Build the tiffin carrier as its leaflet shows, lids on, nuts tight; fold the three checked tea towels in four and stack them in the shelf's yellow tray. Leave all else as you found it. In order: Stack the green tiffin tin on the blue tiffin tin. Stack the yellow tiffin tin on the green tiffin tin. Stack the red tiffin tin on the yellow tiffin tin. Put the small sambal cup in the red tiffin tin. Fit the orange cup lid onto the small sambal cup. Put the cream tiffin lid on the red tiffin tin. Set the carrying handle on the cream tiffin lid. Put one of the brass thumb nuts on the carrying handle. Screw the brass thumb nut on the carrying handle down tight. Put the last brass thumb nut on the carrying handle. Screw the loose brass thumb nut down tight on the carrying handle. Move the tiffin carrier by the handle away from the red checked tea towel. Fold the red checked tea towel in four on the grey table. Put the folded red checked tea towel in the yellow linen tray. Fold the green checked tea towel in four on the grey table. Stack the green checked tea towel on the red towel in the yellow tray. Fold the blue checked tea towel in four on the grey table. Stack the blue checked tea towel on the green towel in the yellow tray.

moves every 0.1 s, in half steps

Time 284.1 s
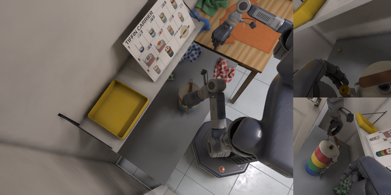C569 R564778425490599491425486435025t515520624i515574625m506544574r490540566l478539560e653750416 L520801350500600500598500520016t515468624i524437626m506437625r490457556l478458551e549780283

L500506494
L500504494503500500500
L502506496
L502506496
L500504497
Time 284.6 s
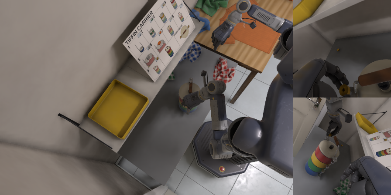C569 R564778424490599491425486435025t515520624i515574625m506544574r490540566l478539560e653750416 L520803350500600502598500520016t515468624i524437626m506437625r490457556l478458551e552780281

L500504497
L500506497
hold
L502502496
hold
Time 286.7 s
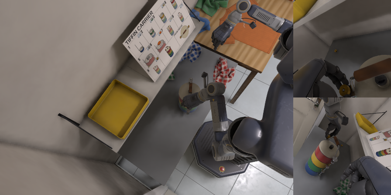C569 R564778425490599491425486435025t515520624i515574625m506544574r490540566l478539560e653750416 L520806350500600500599500512016t516468624i524437625m506437625r490457556l478458551e554780279

L500500497500536500500
L501500499500536500500
L501500499500536500500
L501500499501536501500
L500500497501534501500
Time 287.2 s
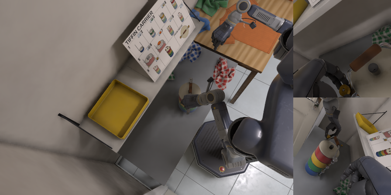C569 R564778424490599491425486435025t515520624i515574625m506544574r490540566l478539560e653750416 L520806350500600500597500477016t516468624i524437625m506438625r490457556l478458551e565780272

L500500497501534499500
L501500499500536500500i498507498e540492485
L501500499500534500500
L501500499500520500500
hold
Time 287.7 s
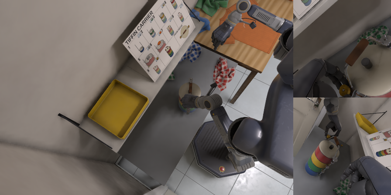C569 R564778424490599491425486435025t515520624i515574625m506544574r490540566l478539560e653750416 L520806350500600499588500453016t516468624i523437625m506438625r490457556l478458551e573778268

hold
Lt501491497i499506498m500502499
Lt500497500i500502500m500501500
Lt500501500i500499500m500499500
Lt500502500i500498500m500498500
Lt500503500i500496500m500496500
Lt500503500m500496500
hold
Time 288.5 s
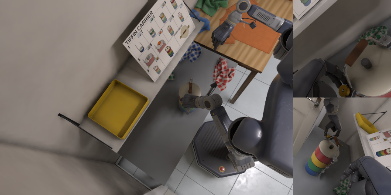C569 R564778425490599491425486435025t515520624i515574625m506544574r490540566l478539560e653750416 L520807350500600499589499453024t516472624i524433626m506433625r490457556l478458551e573778268

Lt500502500i500498500r500501502l500501502
L500498494501498501500i500499500r500501504l500501503
L499498496501484501500r500503505l501502506
L500500497500470500500r500501506l500501504
L500500497500464500500t500501500l500500503
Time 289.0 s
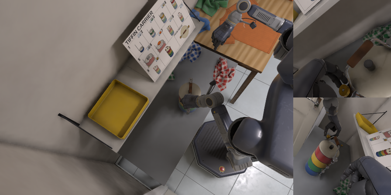C569 R565778424490599491425486435025t515520624i515574625m506544574r490540566l478539560e653750416 L520807350500600500594500467026t516473624i524432626m506432625r490460562l478460556e571778269

L500500497500462500500r500499504l500500502
L500500497500462500500r500500502
L500500497500464500500r500500502
L500500497500464500500l501500501
L500500497501462499500
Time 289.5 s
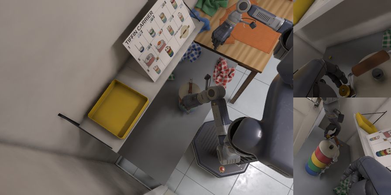C569 R564778425490599491425486435025t515520624i515574625m506544574r490540566l478539560e653750416 L520807350500600500600500503027t515474624i524432626m506432625r490459565l479460558e560780275

L500500497501462499500r500501501
L501500499499466499500l500501501
L501498499499480499500
L500498497500494500500
hold
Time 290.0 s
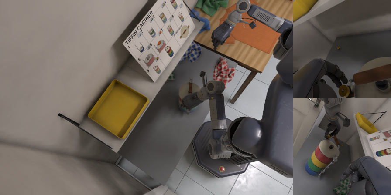C569 R564778425490599491425486435025t515520624i515574625m506544574r490540566l478539560e653750416 L520807350500600500597500523027t515474624i524432626m506432625r490460566l479461559e550780281

L502498496500500500500
hold
L500500497
Lt500504500i500496499m500495500
Lt500508500i500493499m500492500
Li500493500
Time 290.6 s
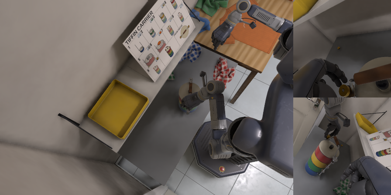C569 R564778425490599491425486435025t515520624i515574625m506544574r490540566l478539560e653750416 L520807350500600500597500523034t515477624i524429625m506428625r490460566l479461559e550780281

hold
hold
hold
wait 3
R499498493 L499500493 B500498500
R496498490 L496500490 B500497500
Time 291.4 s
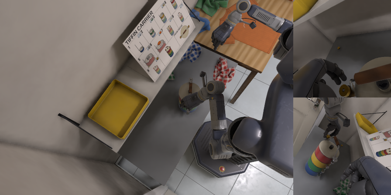C569 R564778424490599491425486435025t515520624i515574625m506544574r490540566l478539560e653750416 L520807350500600500597500522043t515482624i524425626m506425625r490460566l479461559e551780281

R495500488 L495498488 B500495500
R494500487 L494498487 B500493500
R492498483 L492500485 B500491500
R491498481 L491500484 B500490500
R490500480 L490500480 B500489500
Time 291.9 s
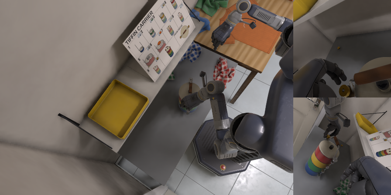C569 R564778424490599491425486435025t515520624i515574625m506544574r490540566l478539560e654751420 L520807350500600500597500523043t515482624i524425626m506425625r490460566l479461559e557781282

R487500477 L487500477 B500488500
R486498475 L486498472 B500487500
R486498472 L486498472 B500486500
R485498471 L486500472 B500485500
R485498471 L483500472 B500485500
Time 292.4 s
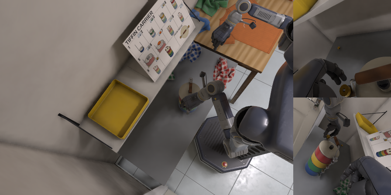C569 R564778424490599491425486435025t515520624i515574625m506544574r490540566l478539560e656752426 L520807349500600500597500522043t515482624i524425626m506425625r490460566l479461559e569780284

R485500471 L483498472 B500484500
R483500469 L482498471 B500484500
R482498471 L483500469 B500484500
R482498471 L483500469 B500484500
R483498469 L483500469 B500484500
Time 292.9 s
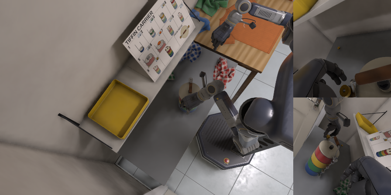C569 R564778424490599491425486435025t515520624i515574625m506544574r490540566l478539560e658753434 L520807349500600500597500523043t515482624i524425626m506425625r490460566l479461559e581779288

R485498471 L486500472 B500485500
R486498472 L486500475 B500486499
R486498475 L486500475 B500486499
R487500477 L486498475 B500487500
R488500478 L488500478 B500489501
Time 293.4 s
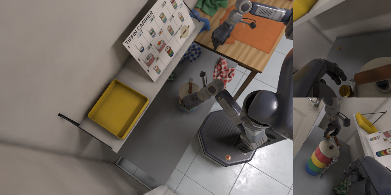C569 R564778424490599491425486435025t515520624i515574625m506544574r490540566l478539560e659754442 L520807350500600500597500522043t515482624i524425626m506425625r490460566l479461559e591778294

R490498480 L490500480 B500490500
R490498480 L491500481 B500491500
R492498483 L492500485 B500493500
R495498488 L495498488 B500495500
R496500490 L496498490 B500496500
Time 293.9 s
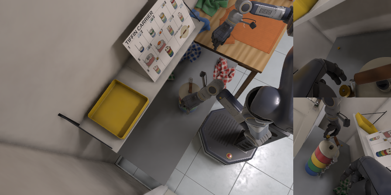C569 R564778424490599491425486435025t515520624i515574625m506544574r490540566l478539560e659755446 L520807350500600500597500522043t515482624i524425626m506425625r490460566l479461559e595777297

L498500491
hold
hold
L500500497500486500500t500497500i500503500m500502500
L501500499500472500500t500495500i500505500m500504500
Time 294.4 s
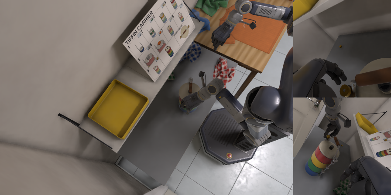C569 R564778424490599491425486435025t515520624i515574625m506544574r490540566l478539560e659755447 L520807349500600500596500529040t515481624i524426626m506425625r490460566l479461559e595777298

L501498499500466500500i500505500m500504500
L503498500500466500500t500496500i500505500m500504500
L501500499500468500500t500496500m500504500
L500500497500468500500m500502500r500500499
L500500497500468500500m500502500
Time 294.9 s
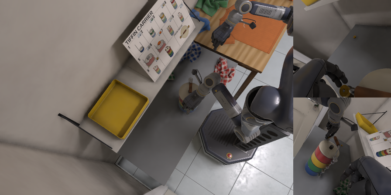C569 R564778424490599491425486435025t515520624i515574625m506544574r490540566l478539560e659755447 L520807349500600500582500558028t516475624i524432626m506431625r490460566l479461559e585780302

L501498499500470500500t500496499i500503499
L501498499500480500500t500490498i499506499m500505499r500499498l500499498
Lt499501500i500499500m500501500r500500501l501500500
Li500498501r500500501
Lm500498501l500500501
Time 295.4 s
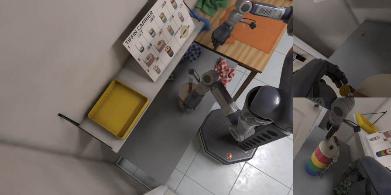C569 R564778424490599491425486435025t515520624i515574625m506544574r490540566l478539560e660755447 L520807350500600500574500567026t515474624i524433626m506433625r490460566l479461559e579780304

Lt500498501i500504500m500503501
Lt500492500i500506499m500504500
L500500497t500495500i500506500m500505500
Lt500499500i500505500m500506500
Li500499500
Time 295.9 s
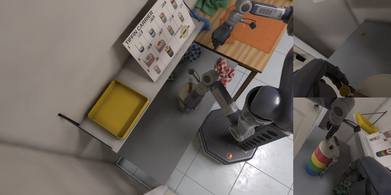C569 R564778424490599491425486435025t515520624i515574625m506544574r490540566l478539560e659755447 L520806350500600500574500567019t514472625i524438626m506439626r490460566l478461559e579780304

Lt501492498i499502499m500502499r500500499
Lt502484496i499505498m500503497r500500497l501500498
Lt502482495i499507498m500504497
L500500497500502500500t502487496i499505498m500503498r500500497l501500497
L500500497500514500500t502486496i499506498m500504498r500500497
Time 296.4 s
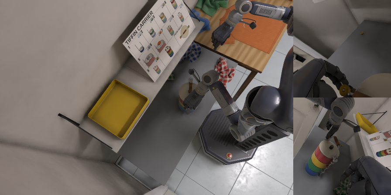C569 R564778424490599491425486435025t515520624i515574625m506544574r490540566l478539560e659755447 L520807350500600500576500565016t514469624i523438625m506439625r490460563l479461557e579780304

L500500497500528500500t502487496m500505498r500500497l501500498
L502500496500534500500t502489497m500504498r500500497l500500498
L502498496501534501500r500500497l500500498
L501498499501534501500
L501500499500534500500t500489497r500499497l500499498
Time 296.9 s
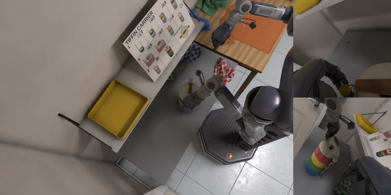C569 R564778424490599491425486435025t515520624i515574625m506544574r490540566l478539560e659755447 L520807349500600500592500539016t516469624i524437625m506439624r491460559l479460554e590779300

L501500499500534500500
L501500499500536500500
L501500499500536500500t500488497i499507498r499499499l500499498
L503498497501534501500
L503500497501534501500t500487496i499508498m500504499r499499499
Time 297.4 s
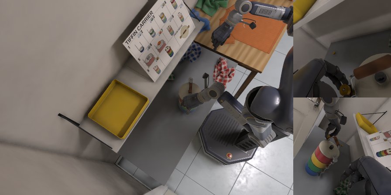C569 R564778424490599491425486435025t515520624i515574625m506544574r490540566l478539560e659755447 L520807349500600500600500506016t515468624i524437625m506438624r490459557l478459551e599776296

L501500499500534500500r500498499
L501500499500534500500m500505498
L501500499501534499500i499509497
L503500497501534499500t501487496
L503500497500534500500
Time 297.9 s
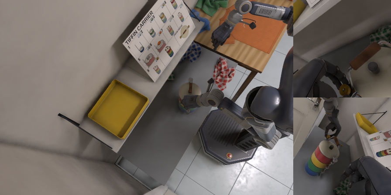C569 R564778424490599491425486435025t515520624i515574625m506544574r490540566l478539560e659755447 L520807349500600500597500477016t515468624i524437625m506438625r490457556l478459551e604773294

L503500497500534500500t501485495i498509497m499506498
L501500499500532500500
L501500499500520500500
Li499510497
hold
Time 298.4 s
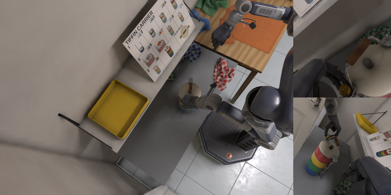C569 R564778424490599491425486435025t515520624i515574625m506544574r490540566l478539560e659755447 L520807349500600500590500456015t515468624i524437625m505439625r490457556l478459551e605773293

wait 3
L503500500
hold
L503500500500502500500
hold
hold
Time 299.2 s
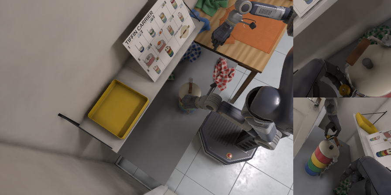C569 R564778424490599491425486435025t515520624i515574625m506544574r490540566l478539560e659755447 L520807349500600500590500456015t514468624i524437625m505439625r490457556l478459551e605773293

Lt501489497i499507498m500504498
Lt500496499i499502499m500502499
Lt500501500i500499500m500499500
Lt500502500i500498500m500498500
Lt500503500i500497500m500497500
Lt500503500i500496500m500496500
Li500498500
Lt501502500i500499500r500501502l500501501
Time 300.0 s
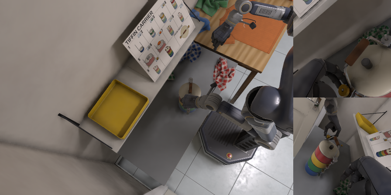C569 R564778424490599491425486435025t515520624i515574625m506544574r490540566l478539560e659755447 L520807350500600500590500456024t514472624i524433625m505434625r490457556l478459551e605773293

L502500496500496500500r500502504l500501503
L502500496500486500500m501499500r500501503l501502506
L501500499500474500500r500501506
L501500499500468500500t500501500r500501505l500500503
L501500499500466500500r500500504l500500503
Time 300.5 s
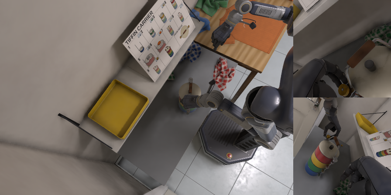C569 R564778424490599491425486435025t515520624i515574625m506544574r490540566l478539560e659755447 L520807350501600500595500469026t515473624i524433625m506432625r490459561l479461556e605773293

L500498497500466500500r500500502l500500502
L500498497500466500500r500500502
L501500499500466500500l501500501
L500500500500466500500
L500498497500468500500r500500501
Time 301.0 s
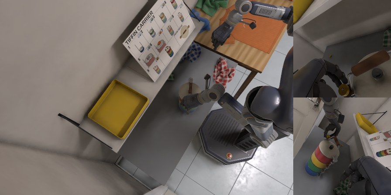C569 R564778424490599491425486435025t515520624i515574625m506544574r490540566l478539560e659755447 L520807350500600500600500504027t515474624i524433625m506432625r490460565l479461559e601775296

L500498497500468500500
L501500499500466500500
L501500499500466500500
L501500499500468500500
L500500497500468500500
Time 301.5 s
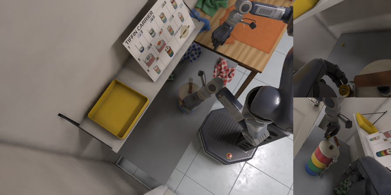C569 R564778424490599491425486435025t515520624i515574625m506544574r490540566l478539560e659755447 L520807350500600500594500535027t515474624i524433625m506432625r490460566l479461559e593778299

L500500497500466500500
L500500497500466500500
L501500499500468500500
L501500499499470499500
L500498497499482499500
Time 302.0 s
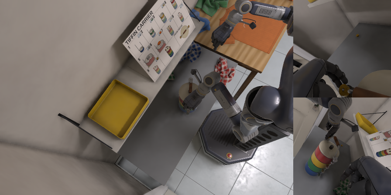C569 R564778424490599491425486435025t515520624i515574625m506544574r490540566l478539560e659755447 L520807350500600500578501562027t515474624i524433625m506432625r490460566l479461559e582780303

L500498497501494499500
hold
Lt500496500i500504500m500504500
hold
L501500499t500496500i500505500m500504500
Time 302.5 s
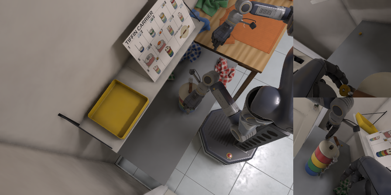C569 R564778424490599491425486435025t515520624i515574625m506544574r490540566l478539560e660755447 L520807350500600500577500564022t515471624i524435625m506435625r490460566l479461559e581780304

Lt500496500i500505500m500504500
Li499500500m500504500
Lt501499500i499502500m500501500
Lt501492497i499505498m500503498r500500498l500500499
Lt502489497i499507498m500504498r500500497l500500497
L501500499500502500500t501489497
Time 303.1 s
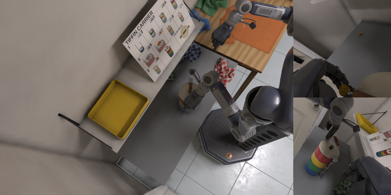C569 R564778424490599491425486435025t515520624i515574625m506544574r490540566l478539560e659755447 L520807350500600500577500564017t515469624i524438625m506438625r490460564l479461557e581780304

L501500499500514500500t501489497i499507498m499506498r500500497
L501500499500528500500t501489497r500500497l501499498
L502498496500532500500t501488497i499508498l501499498
L502500496501532501500t501486496i499509498m500506498r500500497l501499498
L501500499501534501500l500500498
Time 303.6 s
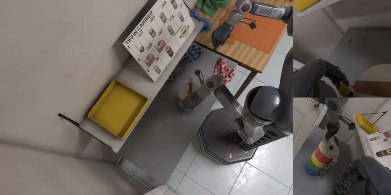C569 R564778424490599491425486435025t515520624i515574625m506544574r490540566l478539560e659755447 L520807350500600500591500542015t515468624i524438626m506439625r490460560l479460554e589779301

L501500499500534500500t501485495i498509497m500506497r500500497l500500498
L501500499500534500500t501484495i498510497m500507497l500500498
L501500499500534500500r499499498e541488492
L501500499501534501500l500499499
L503500497501532501500
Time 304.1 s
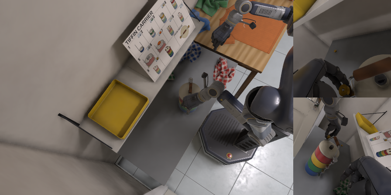C569 R564778424490599491425486435025t515520624i515574625m506544574r490540566l478539560e659755447 L520807350500600500599500511015t514468624i525438626m506439625r490459557l479459552e599776298

L503500497500532500500r500499499l500499499
L501500499500534500500
L501500499500534500500
L501500499500534500500r500498499
L501500499500534500500
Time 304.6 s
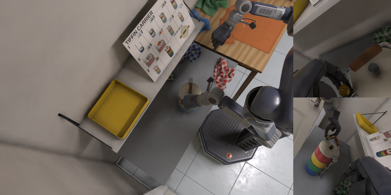C569 R564778424490599491425486435025t515520624i515574625m506544574r490540566l478539560e659755447 L520807350500600500598500479015t514468624i525439626m506439625r490457556l478458551e605773295

L503500497500532500500
L503500497500532500500
L501500499500532500500
L501500499500520500500
hold
